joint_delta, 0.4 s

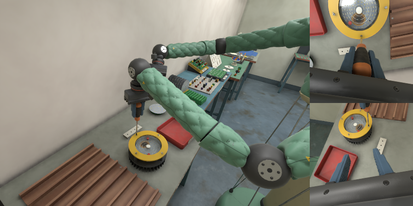R joints 54 51 -61 92 -75 62 121, 833 -241 266, 8 70 -71, 99 -10 0, 50. L joints 50 5 -43 73 35 -108 164, 897 -41 220, 0 1 -100, 84 55 1, 27. Torso joints 885. Base. Camera 841 551 658, -2 -85 -53, -100 -3 9

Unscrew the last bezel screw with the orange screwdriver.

R500500500500500500501500 L507506491506516498433473
